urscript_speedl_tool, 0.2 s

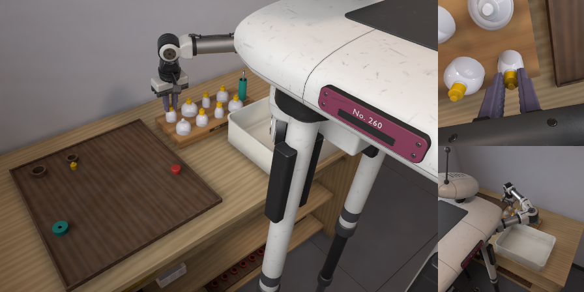R -157 679 1012, -7 99 10, -83 0 -56, 17. Base. Camera 1528, 1 64 77, 100 -1 0

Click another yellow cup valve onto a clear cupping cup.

speedl(in_tool([0.002, 0.000, 0.011, 0.00, 0.00, 0.00]), a=5)
rq_move(180)
set_base([0.000, 0.000, 0.00])
